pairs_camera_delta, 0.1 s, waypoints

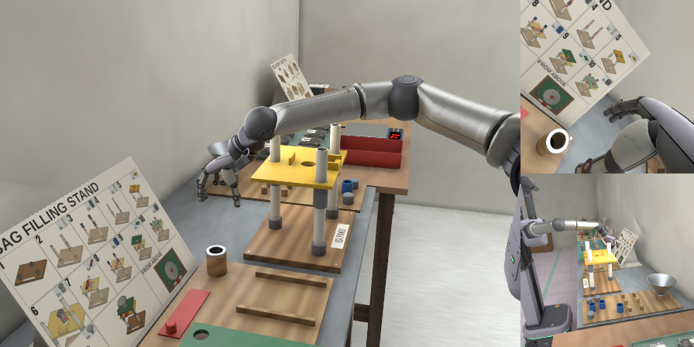R -88 56 1047, 1 93 37, -90 -15 40, 70, tips 13 -2 105, 20 80 106, 5 81 105, -8 34 55. Base. Camera 617, -1 -93 -37

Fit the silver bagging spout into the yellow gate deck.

position x=-9 y=+78 z=+20 rotation rx=-0.1 ry=-3.1 rz=-0.8 grip=+1 thumb thumb_x=+0 thumb_y=+0 thumb_z=+0 index index_x=+0 index_y=+0 index_z=+0 middle middle_x=+0 middle_y=+0 middle_z=+0 ring ring_x=+0 ring_y=+0 ring_z=+0 | base forward=+0 left=+0 turn_left=+0.0
